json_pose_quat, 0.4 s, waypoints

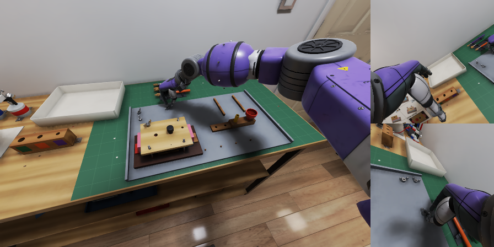R 657 -61 36, 4 4 -100, 69 72 5, 4, tips 15 33 124, 15 61 126, 6 43 74, -10 40 66. L 477 353 328, 0 0 -100, -100 0 0, 96, tips 15 12 123, 21 -106 124, 4 -106 125, -13 -107 122. Base. Head -14 48. Camera 177 -19 424, 65 -16 -74, -24 -97 0
{"right": {"position": [0.657, -0.061, 0.036], "rotation": [0.011, 0.370, 0.929, 0.024], "gripper": 0.004, "thumb": [0.015, 0.033, 0.124], "index": [0.015, 0.061, 0.126], "middle": [0.006, 0.043, 0.074], "ring": [-0.010, 0.040, 0.066]}, "left": {"position": [0.477, 0.353, 0.328], "rotation": [0.000, 0.707, -0.707, 0.000], "gripper": 0.096, "thumb": [0.015, 0.012, 0.123], "index": [0.021, -0.106, 0.124], "middle": [0.004, -0.106, 0.125], "ring": [-0.013, -0.107, 0.122]}, "base": [0.000, 0.000, 0.000], "head": [-0.244, 0.837]}

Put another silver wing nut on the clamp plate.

{"right": {"position": [0.657, -0.061, 0.029], "gripper": 0.000, "thumb": [0.015, 0.037, 0.124], "index": [0.016, 0.055, 0.126], "ring": [-0.010, 0.040, 0.065]}}
